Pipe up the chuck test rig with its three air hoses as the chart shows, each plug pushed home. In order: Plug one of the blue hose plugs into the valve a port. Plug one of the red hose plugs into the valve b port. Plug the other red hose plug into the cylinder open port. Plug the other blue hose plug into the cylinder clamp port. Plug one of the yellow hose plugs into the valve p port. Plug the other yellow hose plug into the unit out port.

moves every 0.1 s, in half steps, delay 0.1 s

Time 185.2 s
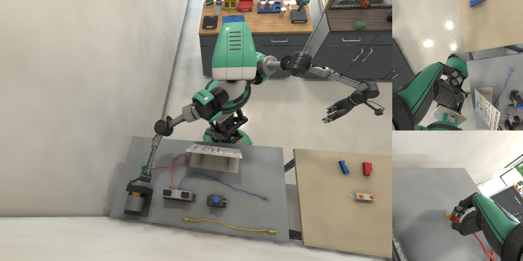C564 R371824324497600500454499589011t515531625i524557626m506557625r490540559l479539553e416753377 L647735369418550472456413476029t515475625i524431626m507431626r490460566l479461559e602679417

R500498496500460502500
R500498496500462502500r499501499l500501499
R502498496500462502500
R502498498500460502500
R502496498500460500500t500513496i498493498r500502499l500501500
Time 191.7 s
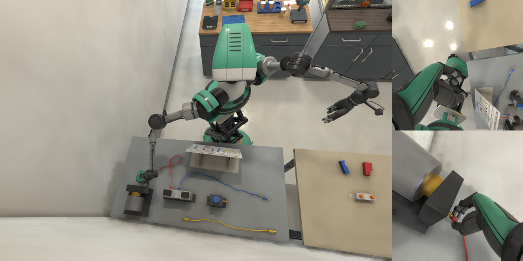C564 R368822305495600499401495509010t514532624i524558626m506556624r490543556l478542551e411738379 L647735369418550472456413476029t515475625i524431626m507431626r490460566l479461559e602680417

hold
hold
hold
hold
hold
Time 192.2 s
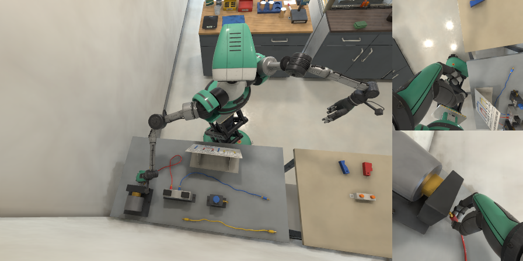C564 R368822305495600499401495509009t514533624i524558626m506556624r490543556l478542551e411738379 L647735369418550472456413476029t515475625i524431626m507431626r490460566l479461559e602680417

Rt502511497i498491497
hold
hold
hold
hold
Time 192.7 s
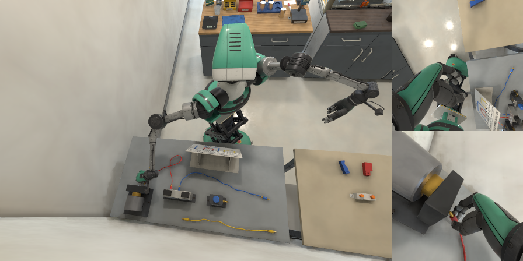C564 R368822305495600499401495509009t514533624i524558626m506555624r490543556l478542551e411738379 L647735369418550472456413476029t515475625i524431626m507431626r490460566l479461559e602680417

hold
hold
hold
hold
hold
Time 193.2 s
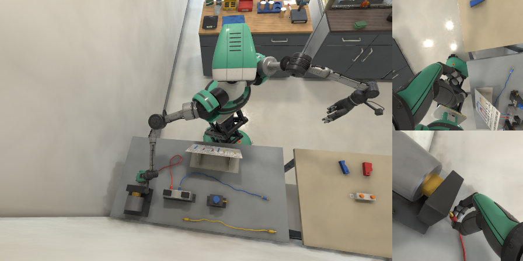C564 R368822305495600499401495509009t514533624i524558626m506555624r490543556l478542551e411738379 L647735369418550472456413476029t515475625i524431626m507431626r490460566l479461559e602680417

hold
hold
hold
Rt503510497m500499500
hold
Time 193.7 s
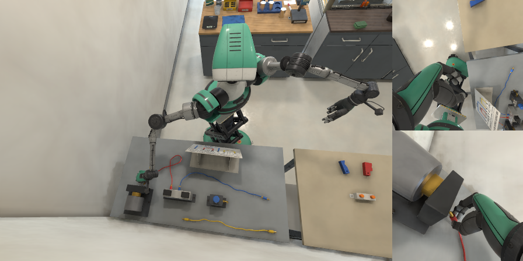C564 R368822305495600499401495509009t514533624i524558626m506555624r490543556l478542551e411738379 L647735369418550472456413476029t515475625i524431626m507431626r490460566l479461559e602680417

hold
hold
hold
Rt501510497m500497498
hold
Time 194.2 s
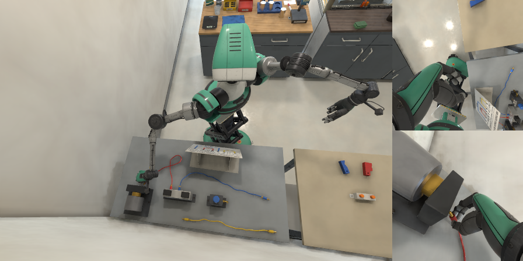C564 R368822305495600499401495509009t515533624i524558626m506555625r490543556l478542551e411738379 L647735369418550472456413476029t515475625i524431626m507431626r490460566l479461559e602680417

hold
hold
hold
Rt502507499i499492497m499499500
Rt502506499i499493497m500501501
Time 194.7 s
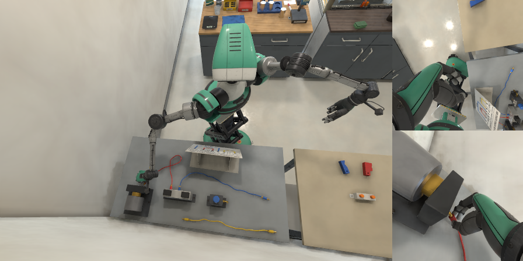C564 R368822305495600499401495509007t514534624i524557626m507554623r490543556l478542551e411738379 L647735369418550472456413476029t515475625i524431626m507431626r490460566l479461559e602680417

hold
Rt501503499i499496498r500500501
Ri499496499m500501500r500499502l501499502
Rt500503499m500499500
R500498502t499499501i500502502m500499501r500497509l501498508
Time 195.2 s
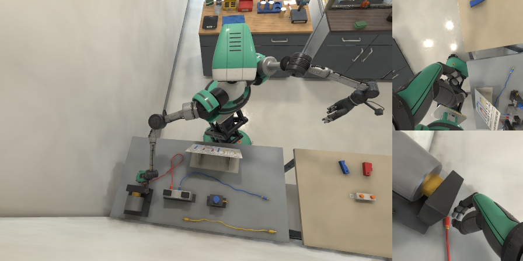C564 R368822305495600499401495509002t516537623i523552623m506555624r490543556l478542551e411738379 L647735369418550472456413476029t515475625i524431626m507431626r490460566l479461559e602680417

R502498508500506500500t499501501i500498501m500497501
R505500516500514500500t499501501m500497501l500499506
R507500528500524500500t500503500m500497500
R510502536500532500500t500504500i500498500m500498500
R512506534500536498500t500504500
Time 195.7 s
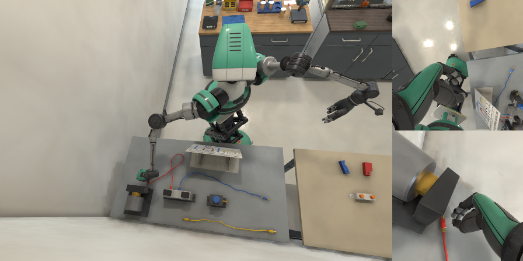C564 R369822308495600499402495518000t515538624i523551625m506552625r490540566l479539560e411738380 L647735369418550472456413476029t515475625i524431626m507431626r490460566l479461559e602680417

R509510526500536498500
R509512520500536498500t500503499i500498499m500498499
R511514516500536496500t501507497i499496498m499496498r500501498l500500498
R511514516500536496500t501511496i498494498m499494497r500500497l501500497e507522486
R509514516500536496500r500500497
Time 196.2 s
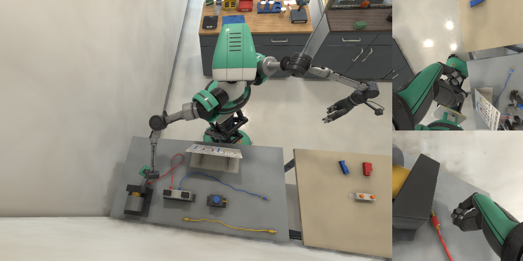C564 R372825315496600500413497549000t515541624i524550625m506551625r490540565l479539559e412740378 L647735369418550472456413476029t515475625i524431626m507431626r490460566l479461559e602680417

R509514516500536496500r500500497l501501497
R509514516500536496500r500500497
R509514514500532498500r500500497l500500498
R507514512498526498500r500500497l500500498
R504512508500516498500l500500498
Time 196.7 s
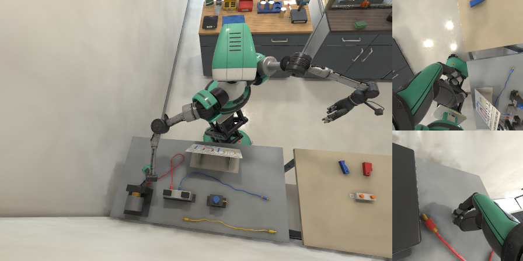C564 R374829319499600500433500574000t515542624i523550625m506550625r490540561l479540555e413745374 L647735369418550472456413476029t515475625i524431626m507431626r490460566l479461559e602680417

R502512504r500501497l500501498
R500512500500502500500l500501498
R500512500l500501498
R500508500r500501499
R500504500l500501499
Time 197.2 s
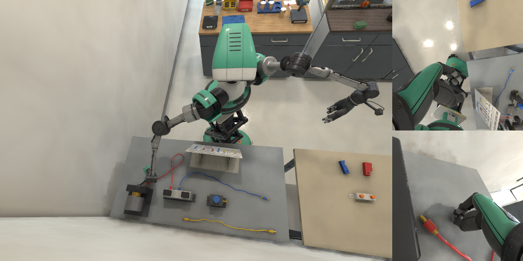C564 R375832320500600500439500579000t515542624i523550625m506550625r490541557l478541552e414747372 L647735369418550472456413476029t515475625i524431626m507431626r490460566l479461559e602680417

Rr499501499
Rr499501499
hold
Rr500501499
Rr500501500
R500494500t501502499i500503500m500502500r500499502l500499501
R500484500t500490500i502512501m501513500r500499503l501498505
R500472498t500483500i501518500m500516500r500498506l501497506
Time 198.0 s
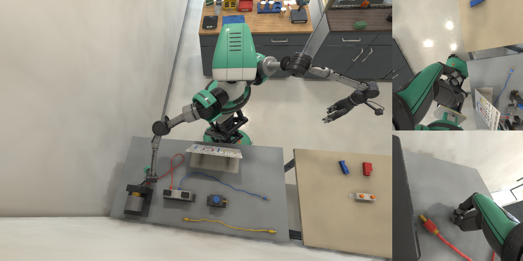C564 R375832320500600500439500579000t515542624i523550626m506550625r490542556l478542551e414747372 L647735369418550472456413476029t515475625i524431626m507431626r490460566l479461559e602680417

R502466494500502500500t500483501i501517500m500516500l501498507
R505472480498508502500i500510500m500510501
R508482466498514504500r500500502l500500502
R510492454498518504500r500500502l500500501
R510498450498520504500r500500502
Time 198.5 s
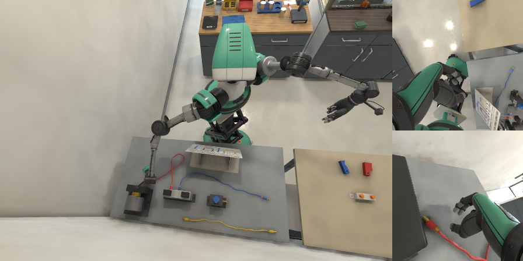C564 R375826317499600499442501581029t515525624i524569626m506568625r490540562l479539559e415745370 L647735369418550471456413476029t515475625i524431626m507431626r490460566l479461559e602680417

R508502456496518504500r500500502
R503504468496512504500r500500502e525526467
R499510484e522554489
R502522496500502500500e524564499
R504528502e522552499
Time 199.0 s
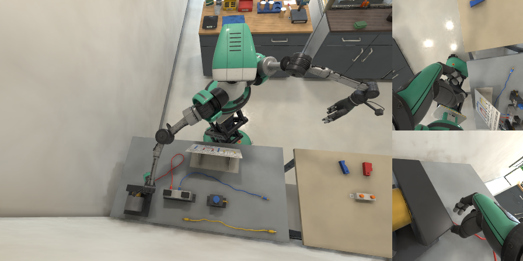C564 R377827306495600497454501589030t515524624i524569626m506569626r490540566l478539559e421750359 L647735369418550472456413476029t515475625i524431626m507431626r490460566l479461559e602680417

R504526500e516532493
R502518498e512518495
R500512502e506516498
R498504506500502500500e502506504
R497502512500504500500
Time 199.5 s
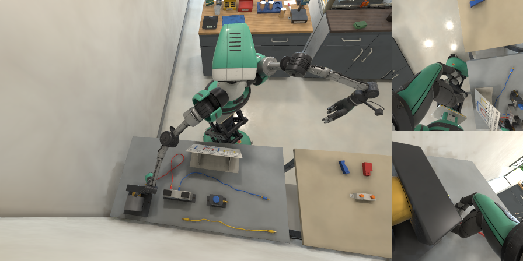C564 R377832306496600497455500589030t515524624i524569626m506569626r490540566l478539559e425759358 L647735369418550472456413475029t515475625i524431626m507431626r490460566l479461559e602680417

R495500520500506500500
R495500528500506498500
R495500530502508498500
R495500530502508498500
R495500530500508498500
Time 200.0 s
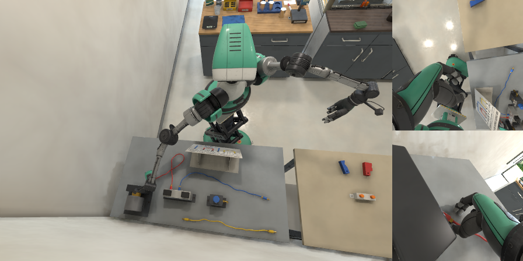C564 R376832312496600498459500591030t515524624i524569626m506569625r490540566l478539559e423760363 L647735369418550472456413476029t515475625i524431626m507431626r490460566l479461559e602680417

R493500530500508498500
R493500530502508498500
R495500530502508498500
R497500522
R497500516500504500500
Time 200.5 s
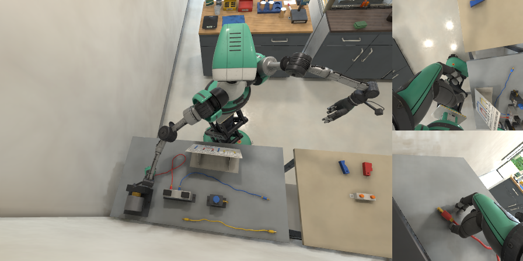C564 R375832319498600499466500594030t515524624i524569626m506569625r490540566l478539559e421760369 L647735369418550472456413476029t515475625i524431626m507431626r490460566l479461559e602680417

hold
R500500502
hold
hold
R496500498500502500500
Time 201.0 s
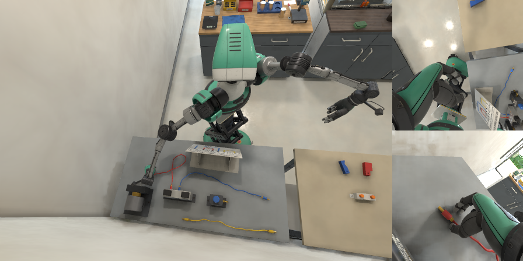C564 R375832321498600499468500595030t515524624i524569626m506569625r490540566l478539559e421761370 L647735369418550472456413476029t515475625i524431626m507431626r490460566l479461559e602680417

R492498496500506498500
R488498491500510498500
R483496489500512500500
R481498489500510500500
R484498491500510500500
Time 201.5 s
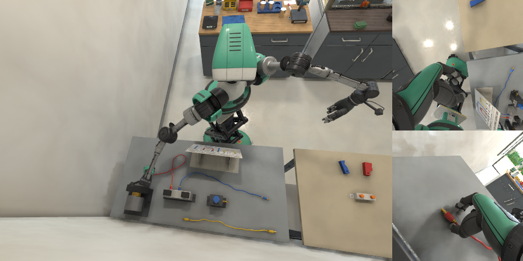C564 R373832320499600499473500596030t515524624i524569626m506569626r490540566l478539559e422759365 L647735369418550471456413476029t515475625i524431626m507431626r490460566l479461559e602680417

R488500491500510500500
R488500495500508500500
R492502496
R496504498
R500504500
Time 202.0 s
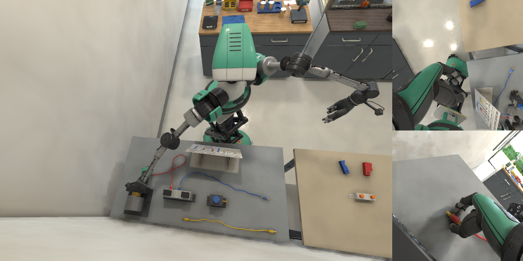C564 R369833318500600499481500598030t515524624i524569626m506569626r490540566l478539559e427757354 L647735369418550472456413476029t515475625i524431626m507431626r490460566l479461559e602680417

R500506500i499500499
hold
hold
hold
R502502502t500503500i500498500m500497500
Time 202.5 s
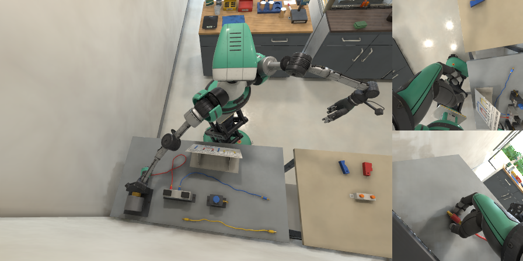C564 R369833318499600499481500598030t515525624i523569625m506569625r490540566l478539559e428757352 L648735369418549471456413476029t515475625i524431626m507431626r490460566l479461559e602680417

R504500502t500505500i501497500m500495500
Ri501496500m500495500
R502502500t500505500i500496500m500495500
Rt500504500i500496500m500495500
Rt500504500i500496500m500495500
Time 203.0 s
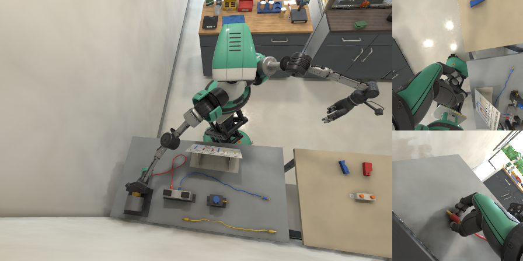C564 R369833318499600499481500598022t515528624i524566625m506565625r490540566l478539559e427757354 L647735369418550472456413476029t515475625i524431626m507431626r490460566l479461559e602680417

Rt500505500i500496500m500495500
Rt500505500i500496500m500495500
R500500502t500501500i500498500m500495500e502508500
R500496502t500504499m500499499
Rt500509497i499498499m500498498r500500499l501500499
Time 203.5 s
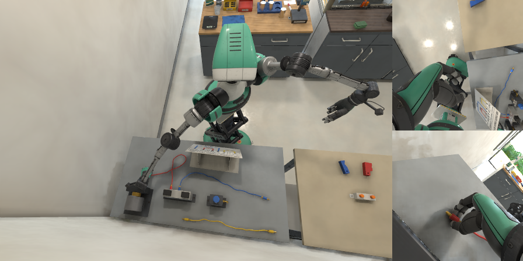C564 R369833318499600499481501598013t515531625i524561625m506558626r490540566l478539559e427758354 L647735369418549471456413476029t515475625i524431626m507431626r490460566l479461559e602680417

Rt501514495i499496498m500497497r500500497l501500497
Rt501513496m499495498
Ri499494499m499493498r500500497
R500498500t501513496i499493498m499492497r500500497l501501497
R500490502500496500500t502521492i498489496m500488494
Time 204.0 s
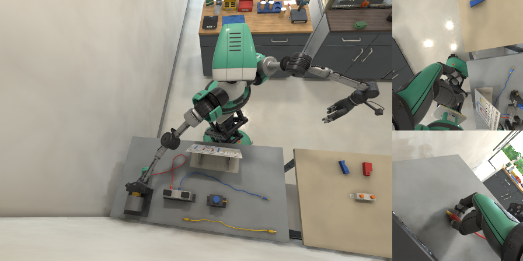C564 R369832318499600499481500598012t515534624i524561625m506559625r490540563l479539557e427758355 L647735369418550472456413476029t515475625i524431626m507431626r490460566l479461559e602680417

R498478502500492500500t503525490i498488495m500488493r500500497
R498470506500484500500m499488494r500501497l500500498
R498466506500476500500i498489496l500500498
R500474506502470500500r500501497
R502484504502468500500
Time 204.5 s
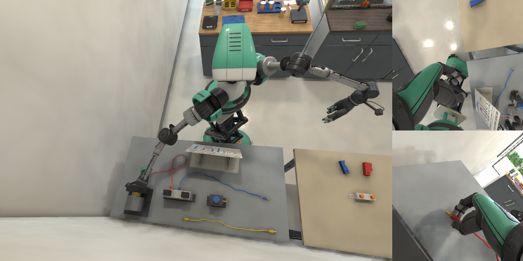C564 R369827319499600499470500595010t515534624i523560625m506558625r490541559l479540553e422758364 L647735369418550472456413476029t515475625i524431626m507431626r490460566l479461559e602680417

R502492504502466502500r500501498l500501499
R502496502502464502500
R502498502502462502500
R504498504502462504500t502525490r499501499l500501499
R504498504502464504500
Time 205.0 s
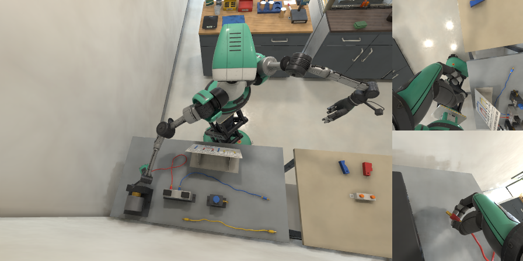C564 R369824320498600501444498583010t515534624i523560625m505558625r490542556l479541552e418758375 L647735369418550472456413476029t515475625i524431626m507431626r490460566l479461559e602680417

R502498502502464502500
R502498502502464502500
R502496504502464504500
R504496504500464504500
R504498504500462504500
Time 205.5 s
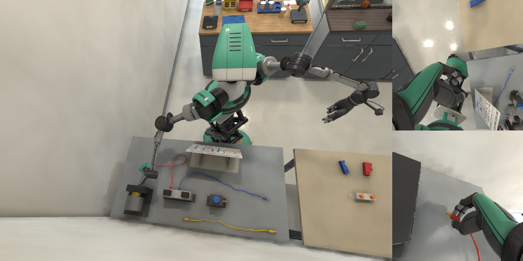C564 R370824320494600502418494557010t515534624i523560625m505558625r490543556l478542551e415756386 L647735369418550472456413476029t515475625i524431626m507431626r490460566l479461559e602680417

R502498502500462504500e490476537
R502498504500464504500e485460531
R502498504500464502500e485454529
R502498504500466502500e487452525
R502496502498474502500
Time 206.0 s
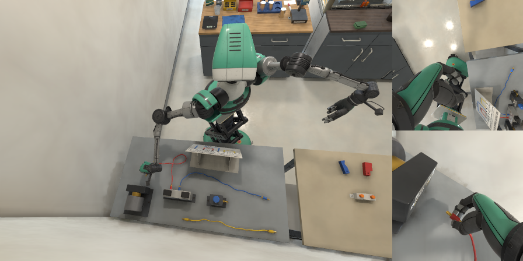C564 R371823321490600499404491526010t515534624i523560625m505558625r490543556l478542551e412748395 L647735369418550472456413476029t515475625i524431626m507431626r490460566l479461559e602680417

R502498502500482502500e494472510
R500498502500490500500
Rt501524490r500501500
R500500500
hold
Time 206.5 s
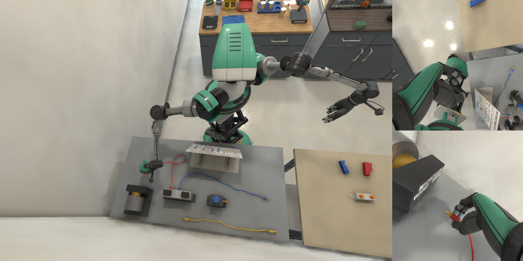C564 R371823322489599498401490512010t515534624i523560625m505558625r490543556l478542551e411742397 L647735369418550472456413476029t515475625i524431626m507431626r490460566l479461559e602680417

hold
hold
hold
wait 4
Rt500524491
hold
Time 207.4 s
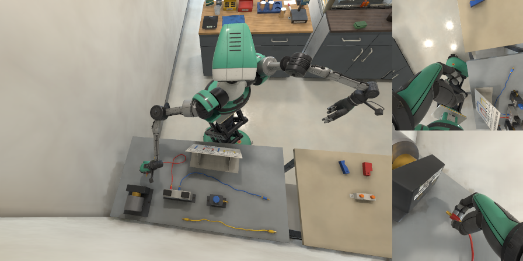C564 R371823321489599498401490512010t515534624i523560625m505558625r490543556l478542551e411742397 L647735369418550472456413476029t515475625i524431626m507431626r490460566l479461559e602680417

hold
hold
hold
R500498494500498500500e498490492
R497498488498496500500e498488490
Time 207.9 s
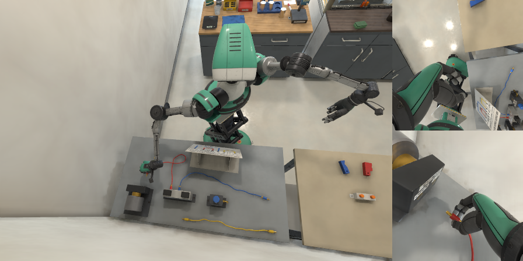C564 R371823321489599498401490512010t515534624i523560625m505558625r490543556l478542551e411742397 L647735369418550472456413476029t515475625i524431626m507431626r490460566l479461559e602680417

R497498478496492502500e495480480
R497498470496490502500
R496498466496488500500
R494494464494488500500
R494496466494488500500
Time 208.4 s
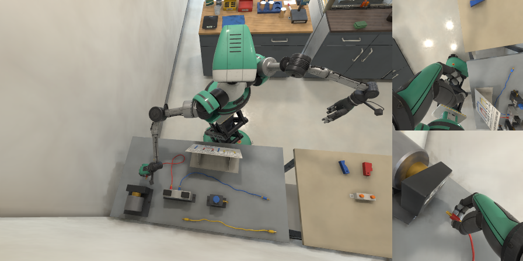C564 R370822315489599494401489505010t515534624i523560625m505558625r490543556l478542551e410739393 L647735369418550472456413476029t515475625i524431626m507431626r490460566l479461559e602681417

R497496468496490500500
R497498474496492500500
R499500482498494500500
R500498492
R500498498
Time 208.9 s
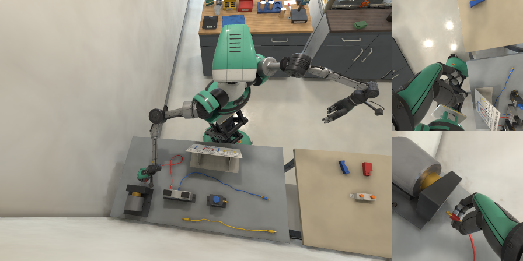C564 R369822307490599490401489498010t515534624i523560625m505558625r490543556l478542551e410740390 L647735369418550472456413476029t515475625i524431626m507431626r490460566l479461559e602681417

hold
hold
hold
Rt499524490i499489496
hold
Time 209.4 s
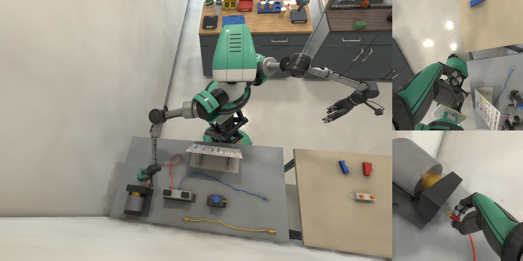C564 R369822307490599490401489497010t515534624i523560625m505558625r490543556l478542551e410740389 L647735369418550472456413476029t515475625i524431626m507431626r490460566l479461559e602681417

hold
hold
hold
hold
hold
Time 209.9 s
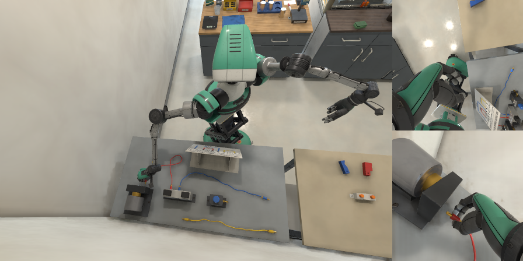C564 R369822307490599490401489497010t513534624i523560625m505558625r490543556l478542551e410740389 L647735369418550472456413476029t515475625i524431626m507431626r490460566l479461559e602681417

hold
Rt502524491m500486494
hold
hold
R500500498
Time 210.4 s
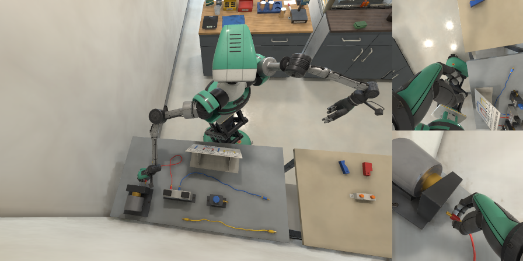C564 R369822307490599490401489497010t513534624i524559625m506559626r490543556l478542551e410740389 L647735369418550472456413476029t515475625i524431626m507431626r490460566l479461559e602681417

R498500494504500500500
R495500488506502500500
R495500486508504500500
R497500484t503524490m499486492
R499500486504500500500
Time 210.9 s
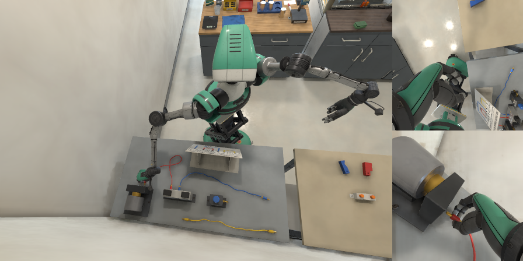C564 R368822305490599493401490499010t513534624i524559625m506558626r490543556l478542551e410740385 L647735369418550471456413476029t515475625i524431626m507431626r490460566l479461559e602681417

R498498490
R500498490
R498500492
R498500492
R500498492t504524491
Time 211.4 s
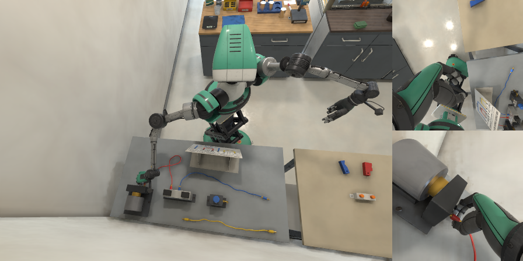C564 R368822303490599495401490499010t513534624i523559624m506558625r490543556l478542551e411740382 L647735369418550472456413476029t515475625i524431626m507431626r490460566l479461559e602681417

R502498492
hold
hold
R502500498t506525490i499491497
R502500504
R500500506
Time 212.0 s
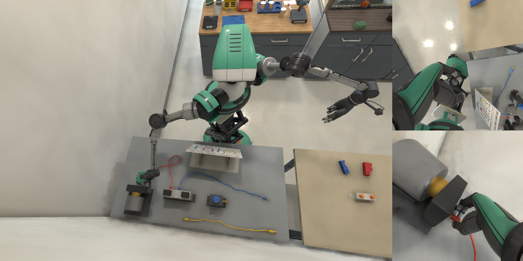C564 R368822302490599496401490499010t513533624i523559624m506558625r490543556l478542551e411740381 L647735369418550472456413476029t515475625i524431626m507431626r490460566l479461559e602681417

R498502506
hold
R498502502
hold
hold
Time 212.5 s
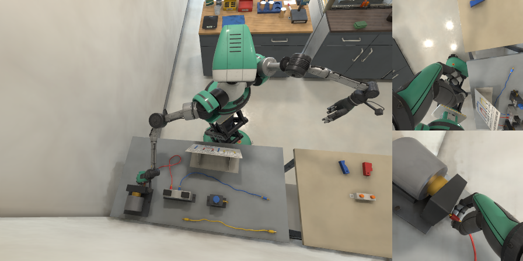C564 R368823303490599495401490498010t515534624i524559625m506558625r490543556l478542551e411740382 L647735369418550471456413476029t515475625i524431626m507431626r490460566l479461559e602681417

R502498498
hold
R500498496
R500498494
R500500492
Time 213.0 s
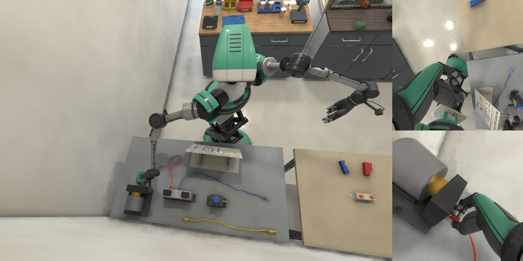C564 R368823303490599495401490498010t515534624i524559625m506558625r490543556l478542551e411740382 L647735369418550472456413476029t515475625i524431626m507431626r490460566l479461559e602681417

R498500490
hold
R500498496
hold
hold
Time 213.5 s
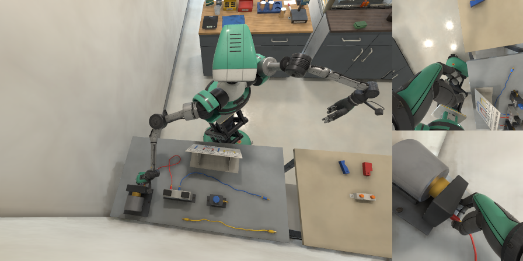C564 R368823302490599495401490498010t515533624i524559625m506558625r490543556l478542551e411740381 L647735369418549472456413476029t515475625i524431626m507431626r490460566l479461559e602681417

R500500494498502500500t505530487i497488495m499485492
R500500492496504500500t507541478i496482492m499479488
R497500488492506500500t508542477i496481491m499479487
R497500486490506500500t508543476m499478487
R497500484490506500500t510543476
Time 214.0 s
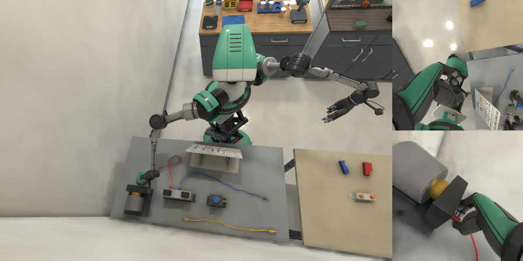C564 R367823301490599492401490502009t512533624i521558624m505557625r490543556l478542551e411741380 L647735369418549471456413476029t515475625i524431626m507431626r490460566l479461559e602681417

R497498480492504500500
R499498478494502500500
R499498476494502500500
R501498472t514544475i500484493
R501500470496500500500t512544475i499483492m499479488
